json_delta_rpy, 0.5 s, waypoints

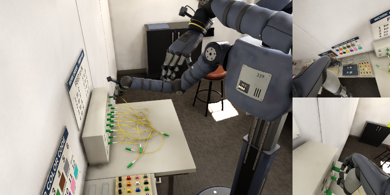R 411 -747 1026, 39 -20 -90, -46 -89 0, 0, tips 17 38 105, 19 53 107, 6 44 67, -10 41 59, -21 40 53. L 429 -84 1472, 0 0 -100, -100 0 0, 96, tips 15 12 123, 21 -106 124, 4 -106 125, -13 -107 122, -28 -104 102. Base. Camera 863 420 1787, -44 -73 -53, -84 54 -5

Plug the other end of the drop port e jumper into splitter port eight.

{"right": {"position": {"x": 14.8, "y": -1.5, "z": 0.9}, "rotation": {"roll": 0.0, "pitch": -0.1, "yaw": 0.3}, "thumb": {"thumb_x": 2.6, "thumb_y": 9.2, "thumb_z": -5.0}, "index": {"index_x": 2.0, "index_y": -9.9, "index_z": -5.2}, "middle": {"middle_x": 0.0, "middle_y": 1.0, "middle_z": -4.1}, "ring": {"ring_x": -0.9, "ring_y": 1.9, "ring_z": -3.3}, "little": {"little_x": -0.1, "little_y": 1.0, "little_z": -2.4}}, "left": {"position": {"x": 3.5, "y": -1.6, "z": -1.3}, "rotation": {"roll": 0.1, "pitch": 0.2, "yaw": 0.0}}}
